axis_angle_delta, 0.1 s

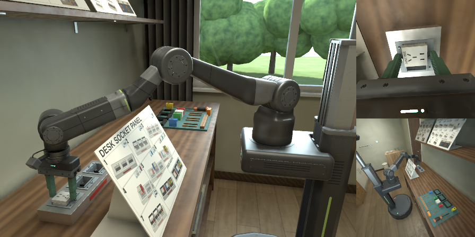R 702 396 67, 0 3 -100, 100 0 0, 59. Base. Camera 214 998 541, 20 -93 -32, -98 -21 0

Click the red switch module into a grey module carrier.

position: 0.0 0.0 1.8; gripper: 6.2
base: 0.0 0.0 0.0
